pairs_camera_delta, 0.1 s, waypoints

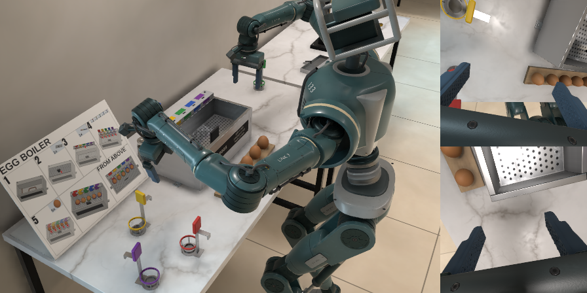R 96 -232 1657, 1 82 58, -85 -30 43, 80. L -148 41 1261, 12 57 81, 43 -77 47, 110. Base. Camera 1005, -1 -81 -59

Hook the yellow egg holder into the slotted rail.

R: position x=+0 y=+0 z=-1 rotation rx=+0.2 ry=-0.3 rz=-0.2 | L: position x=-6 y=-5 z=+6 rotation rx=-2.8 ry=+1.1 rz=+2.2 | base forward=+0 left=+0 turn_left=+0.0
